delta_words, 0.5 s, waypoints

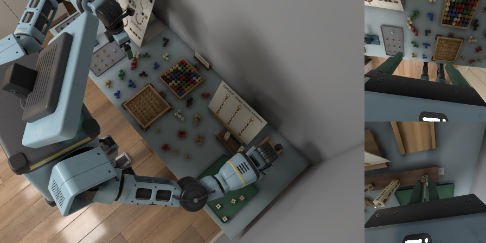R 271 1244 232, 0 100 0, 71 0 -71, 15. L -277 1018 685, 0 100 0, 58 0 -82, 110. Base. Camera 1310, -3 94 33, 100 3 0

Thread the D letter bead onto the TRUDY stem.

R right 1 up 1 open 15 L right 0 B500500500
